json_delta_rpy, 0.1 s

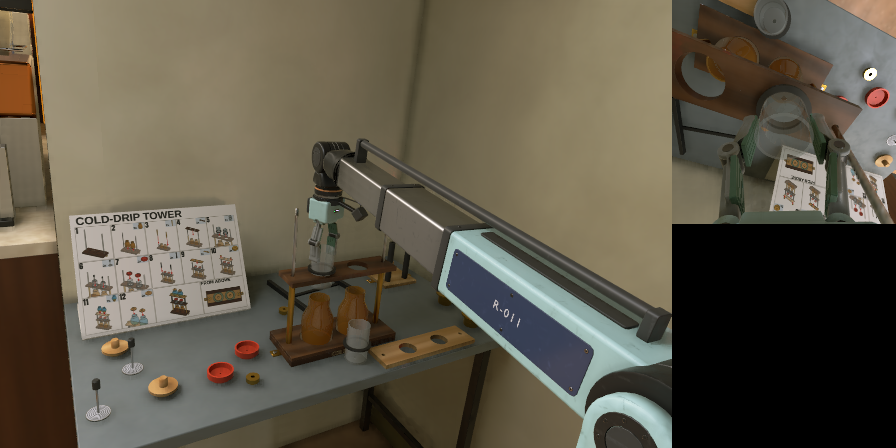R 829 -73 1010, 0 0 -100, -42 91 0, 53. Camera -78 466 1433, 81 -50 -32, -50 -86 9

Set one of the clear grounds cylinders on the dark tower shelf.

{"arm": {"grip": 0.42}}
